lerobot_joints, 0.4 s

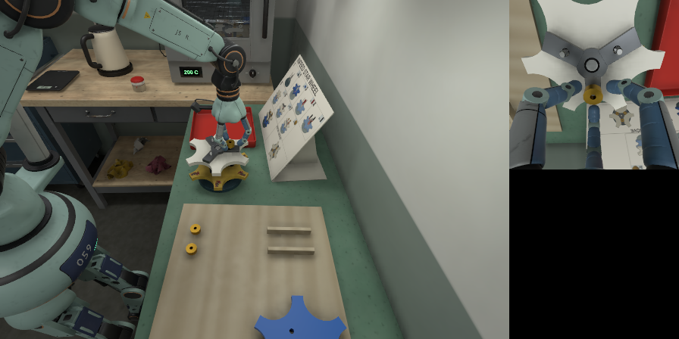R joints -30 31 88 -3 57 -29, 477 270 148, 0 -1 -100, 50 87 -1, 39, tips 0 -28 147, 24 14 146, -24 14 146. Torso joints 315. Base. Camera 539 -347 631, 2 72 -70, 100 0 3
{"j1.pos": -29.8, "j2.pos": 31.2, "j3.pos": 87.9, "j4.pos": -3.3, "j5.pos": 57.0, "j6.pos": -28.8, "grip.pos": 28, "thumb_x.pos": 0.0, "thumb_y.pos": -27.6, "thumb_z.pos": 146.6, "index_x.pos": 24.1, "index_y.pos": 13.8, "index_z.pos": 146.2, "middle_x.pos": -23.7, "middle_y.pos": 13.6, "middle_z.pos": 146.5, "t1.pos": 314.6, "forward.pos": 0.0, "left.pos": 0.0, "turn_left.pos": 0.0}

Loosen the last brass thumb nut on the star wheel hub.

{"j1.pos": -29.8, "j2.pos": 31.3, "j3.pos": 87.7, "j4.pos": -3.0, "j5.pos": 57.3, "j6.pos": 26.7, "grip.pos": 28, "thumb_x.pos": 0.0, "thumb_y.pos": -26.9, "thumb_z.pos": 146.5, "index_x.pos": 24.3, "index_y.pos": 14.0, "index_z.pos": 146.3, "middle_x.pos": -23.6, "middle_y.pos": 13.6, "middle_z.pos": 146.7, "t1.pos": 314.6, "forward.pos": 0.0, "left.pos": 0.1, "turn_left.pos": 0.0}
